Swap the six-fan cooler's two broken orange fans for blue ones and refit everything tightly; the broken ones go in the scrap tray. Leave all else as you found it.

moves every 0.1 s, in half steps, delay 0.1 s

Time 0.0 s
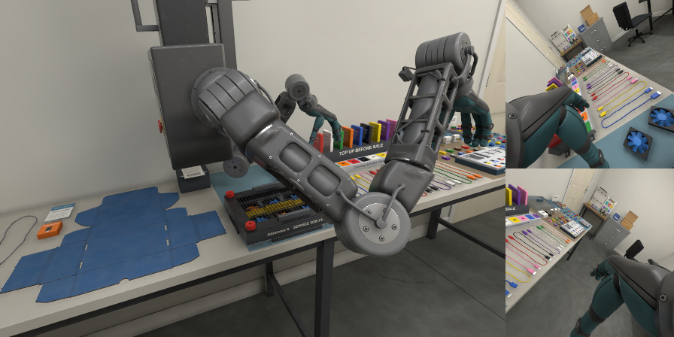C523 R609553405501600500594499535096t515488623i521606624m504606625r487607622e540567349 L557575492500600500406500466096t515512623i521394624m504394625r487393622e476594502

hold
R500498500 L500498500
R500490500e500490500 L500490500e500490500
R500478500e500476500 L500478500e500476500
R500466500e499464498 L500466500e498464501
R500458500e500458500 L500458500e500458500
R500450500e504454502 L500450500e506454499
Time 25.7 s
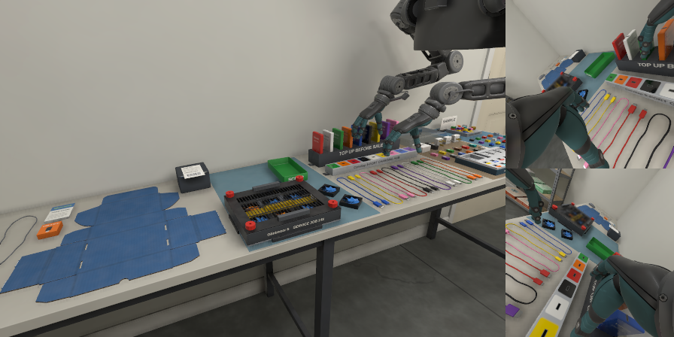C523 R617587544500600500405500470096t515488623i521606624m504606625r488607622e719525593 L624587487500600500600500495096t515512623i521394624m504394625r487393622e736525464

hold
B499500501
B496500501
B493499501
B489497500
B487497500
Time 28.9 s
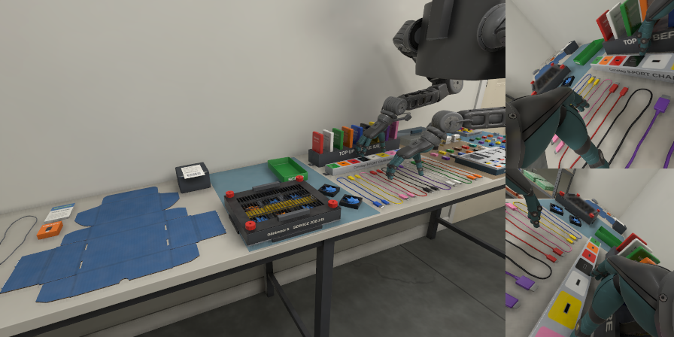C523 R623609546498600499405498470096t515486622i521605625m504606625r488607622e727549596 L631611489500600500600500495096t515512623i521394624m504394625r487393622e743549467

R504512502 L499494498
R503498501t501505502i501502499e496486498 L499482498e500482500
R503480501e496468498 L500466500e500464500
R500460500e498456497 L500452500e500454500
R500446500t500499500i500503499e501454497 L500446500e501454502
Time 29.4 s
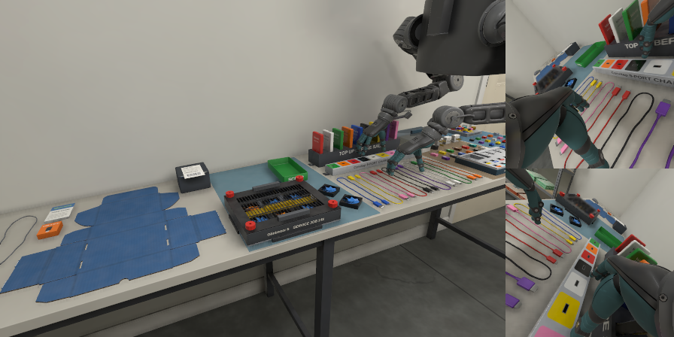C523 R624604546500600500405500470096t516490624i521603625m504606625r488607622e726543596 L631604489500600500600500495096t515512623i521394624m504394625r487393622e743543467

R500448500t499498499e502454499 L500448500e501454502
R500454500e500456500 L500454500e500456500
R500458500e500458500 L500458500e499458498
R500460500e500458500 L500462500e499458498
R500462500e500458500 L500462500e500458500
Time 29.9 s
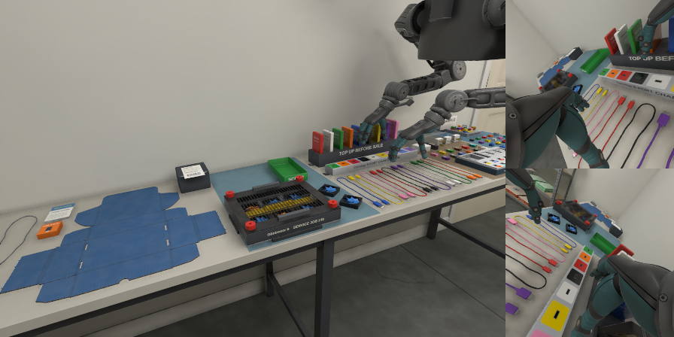C523 R624592546500600500405500470096t515488623i521605625m504606625r488607622e727531596 L631592489500600500600500495096t515512623i521394624m504394625r487393622e743531467

R500466500e498458501 L500466500e498460501
R500478500e498468501 L500478500e497468499
hold
hold
hold
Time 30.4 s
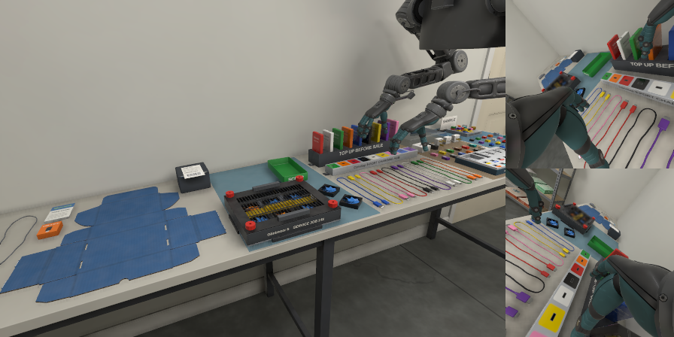C523 R624587546500600500405500470096t515488623i521605625m504606625r488607622e726525596 L631587489500600500600500495096t515512623i521394624m504394625r487393622e743525467

hold
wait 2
R498502497
R492504491497500499500
R486506483e483516498
R480508477496500500500e476524498
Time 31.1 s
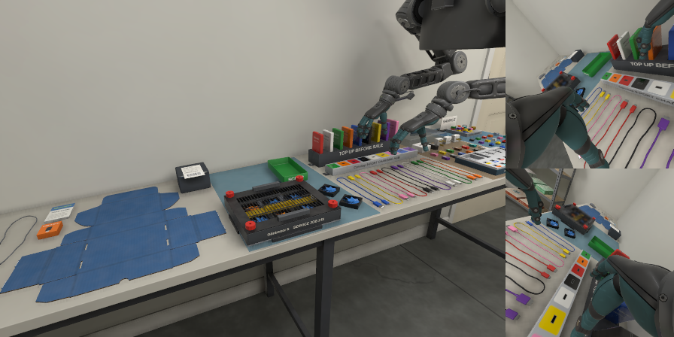C523 R622588544500600499405500470096t515488623i521605625m504606625r488607622e724527595 L631587489500600500600500495096t515512623i521394624m504394625r487393622e743525467

R475512468493500500500e467530496
R471514461492498498500e459536494
R463514457492498498500e451540491
R456514452493498500500e444542491
R451512447493498500500e434544490
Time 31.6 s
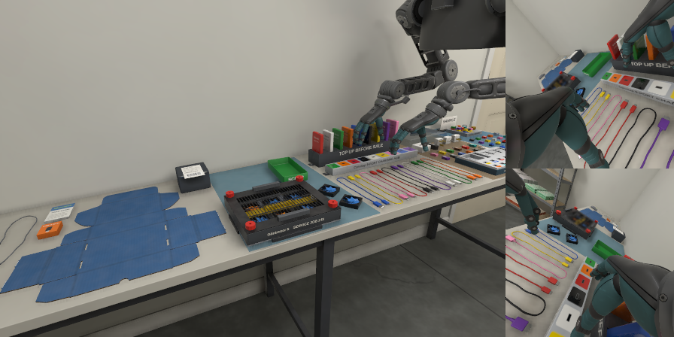C523 R614591534501600493405499469096t515488623i521605625m504606625r488607622e713536593 L631587489500600500600500495096t515512623i521394624m504394625r487393622e743525467

R447512445492498498500e427542489
R442510444492496498500e419542487
R436506442495496499500e411538487
R432504442495496499500e406534485
R428500444e401528485
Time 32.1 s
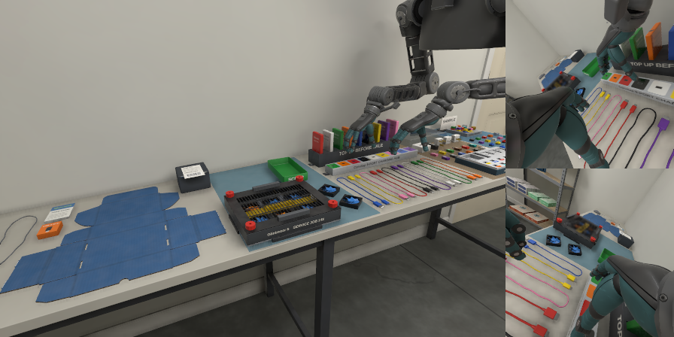C523 R596594517504599487406499466096t515488623i521605625m504606625r488607622e691547590 L631587489500600500600500495096t515512623i521394624m504394625r487393622e743525467

R427496450499498498500e399522485
R425492454e396514484
R422488457500498500500e396506484
R422484462503498501500e397500486
R421480467505500501500e399494485
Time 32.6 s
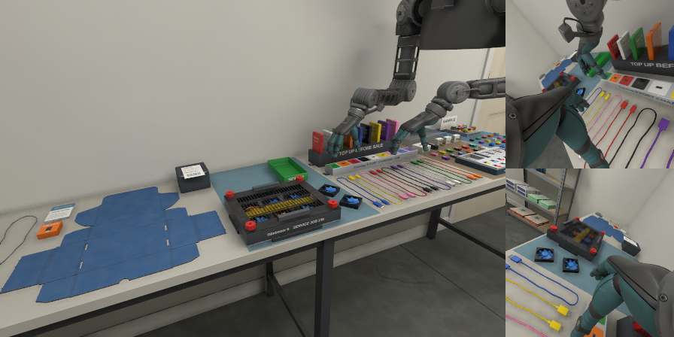C523 R576591506504599489407500464096t515488623i521605625m504606625r488607622e663550585 L631587489500600500600500495096t515512623i521394624m504394625r487393622e743525467

R422478473505502501500e401486485
R423474480505502501500e409480486
R427472487506502503500e414476487
R429470490506504503500e422474490
R436470493506506503500e429472490
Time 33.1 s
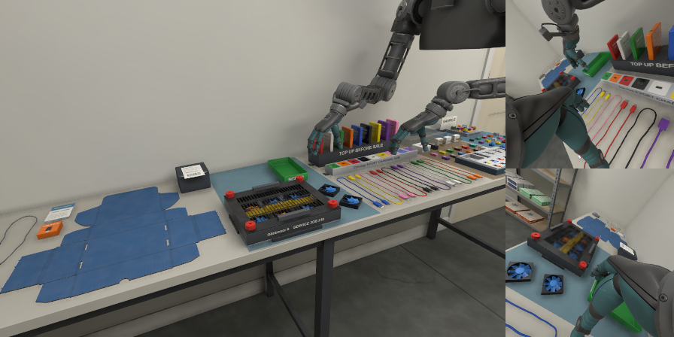C523 R558585502503600494406500467096t515488623i521605625m504606625r488607622e639545582 L631587489500600500600500495096t515512623i521394624m504394625r487393622e743525467

R442470496505506501500e438472489
R449472500505504501500e448474491
R454476501505504501500e457478493
R465478499504504502500e466480494
R475484501504504502500e476484498
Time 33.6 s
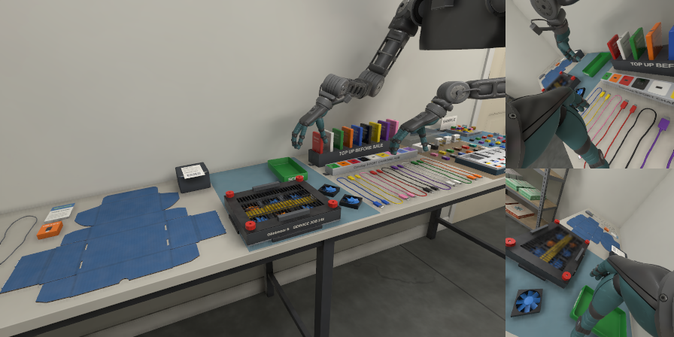C523 R545578501501600499404500471096t515488623i521605625m504606625r488607622e626538579 L631587489500600500600500495096t515512623i521394624m504394625r487393622e743525467

R483490503
hold
R497498499
hold
hold
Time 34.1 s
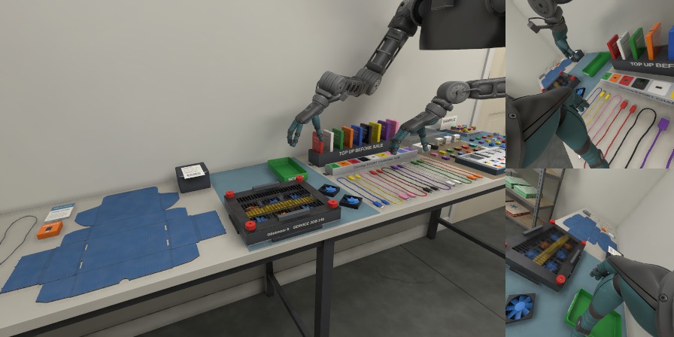C523 R542576501500600500404500472096t515488623i521605625m504606625r488607622e623537579 L631587489500600500600500495096t515512623i521394624m504394625r487393622e743525467

hold
R504520484t500514502i500489501m500489500r500489500 L474502483500498500500t500490501i500510501m500511500r500511500e474526467
R507542464t500515502i500488501m500488500r500488500 L446504462500496500500t500489501i500512501m500512500r500512500e445552428
R507558445i500488500m500488500r500489500 L422504441500496500500t500486501i500513500m500512500r500512500e424562421
R509562439i500490499m500488500r500489500e487484461 L414506434500494500500t500488500i500511500m500512500r500512500e419556443
R509554451501500502500t500507500i500489500m500488500r500488500e476476475 L409508435500494500500t500488500i500512500m500512500r500512500
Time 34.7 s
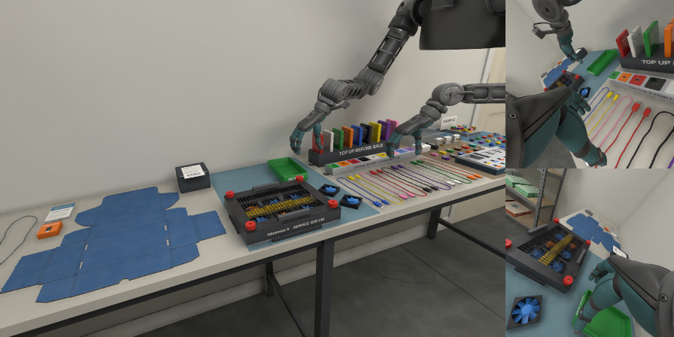C523 R544586493501600500404500472075t515502625i521591626m504593625r488594622e623535571 L619588480500600500600500498076t515499625i521409625m504407625r488407622e729536453

R504538470t500500498i500488500m500488500r500489500e478480483 L407506436500494500500t500488500i500512500m500512500r500512500
R503520485t500500498i500495500m500489500r500489500e491490492 L409506435500494500500t500489500i500510500m500511500r500511500
R501506495t500507499i500495500m500495500r500495500 L411506434500494500500t500487499m500504500r500506500
Rt500510500i500496500m500496500r500495500 L411508434500494500500t500499500m500504500r500504500
Rt500511500 L408506433499494503500t500495499i500505499m500503499
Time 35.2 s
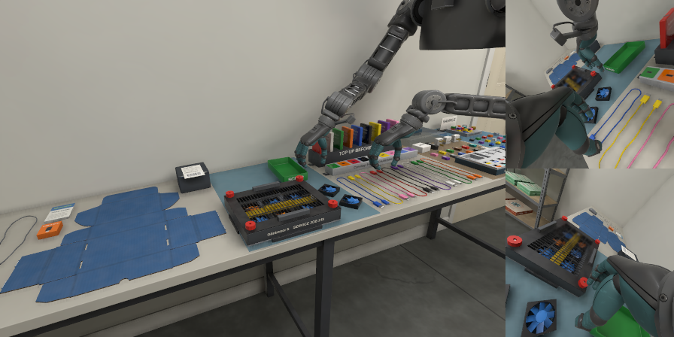C523 R545593487500600501404500472053t515510625i521578625m504577625r488578622e620532568 L595590463501600500600499503042t515480624i521424625m504422625r488423622e706545446

Rt501511499i500492499m500494499 L409506435499494503500t502479495i500515497m500510498
Rt500503500i500499500m500499500 L411508434500494500500t500501500i500499500m500501500
Rt501512498i500494499m500497499 L411508434500494500500m500498501
R500500500t500498500i500503500m500502500 L416506438500494500500
L433504451498494501500
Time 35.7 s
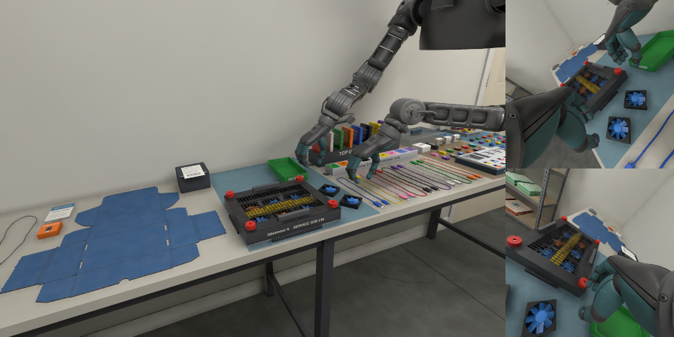C523 R544593487500600500404500472033t516524624i521571625m504573625r488576622e620532569 L571592445500600500600500509038t515479624i521426625m504426625r488424622e683547440

Rt499494501 L452502465
L477502484
hold
hold
hold
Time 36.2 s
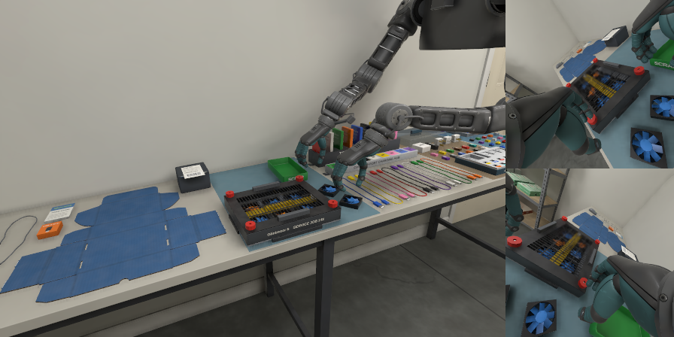C523 R545593487500600500404500472042t515518625i521575625m504575625r488576622e620532569 L562592439500600500599500511042t515482624i521425625m504425625r488424622e677547439

L500500500 B501501500
B509503500
B523505500
B534507500
B534508500
